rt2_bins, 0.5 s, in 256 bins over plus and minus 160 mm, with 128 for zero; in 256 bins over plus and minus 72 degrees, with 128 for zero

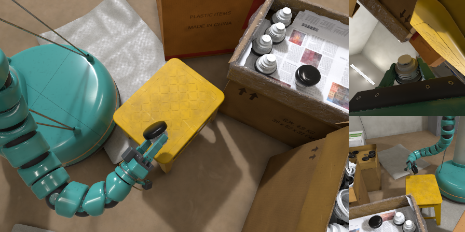R 403 -340 355, 83 56 7, -27 51 -82, 55. Camera 400 -499 967, 10 32 -94, 96 -29 0

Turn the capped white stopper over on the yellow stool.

0 145 134 133 56 95 144 150
